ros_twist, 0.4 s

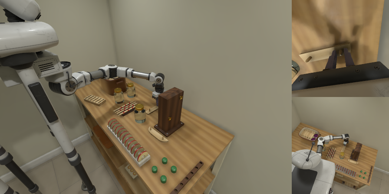R 785 -224 829, 0 0 -100, 99 -12 0, 23. Base. Camera 73 -778 1456, 61 60 -53, 68 -73 -4

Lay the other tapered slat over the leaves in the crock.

twist: {linear: {x: 0.000, y: 0.000, z: 0.013}, angular: {x: 0.00, y: 0.00, z: 0.00}}
gripper: {position: 0.000}
cmd_vel: {linear: {x: 0.000, y: 0.000}, angular: {z: 0.000}}
